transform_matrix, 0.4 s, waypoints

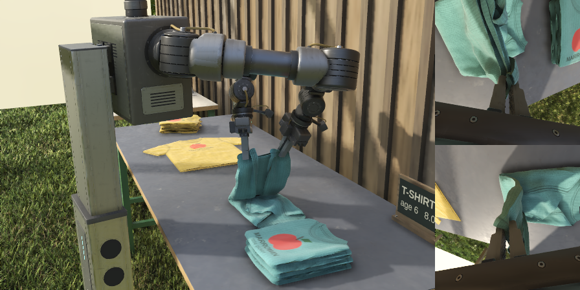R 464 -124 193, -19 47 -86, -11 -89 -45, 8. L 342 -101 194, -11 -29 -95, -55 -78 31, 8. Base. Camera -394 -1340 673, 44 85 -29, 88 -47 -3
right matrix: 0.976 -0.107 -0.191 0.464 -0.006 -0.885 0.465 -0.124 -0.219 -0.453 -0.864 0.193; gripper: 0.008
left matrix: 0.829 -0.548 -0.114 0.342 -0.555 -0.778 -0.294 -0.101 0.072 0.307 -0.949 0.194; gripper: 0.008
base: 0.000 0.000 0.000

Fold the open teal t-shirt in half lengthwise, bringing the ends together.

right matrix: 0.977 -0.103 -0.187 0.461 -0.001 -0.878 0.479 -0.155 -0.213 -0.468 -0.858 0.172
left matrix: 0.835 -0.542 -0.096 0.339 -0.540 -0.773 -0.332 -0.131 0.106 0.329 -0.938 0.174
